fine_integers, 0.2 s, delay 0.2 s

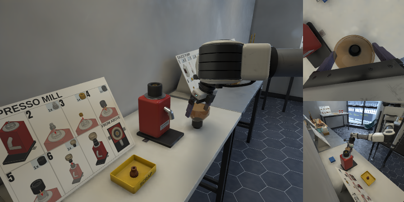R 697 -247 82, 27 -14 -95, -48 -88 -1, 110. Camera 524 583 471, 41 -83 -38, -90 -44 -1
69702,-24711,8224,29410,-7539,4579,10986

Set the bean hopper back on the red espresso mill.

69707,-24695,7735,29403,-7531,4590,10386
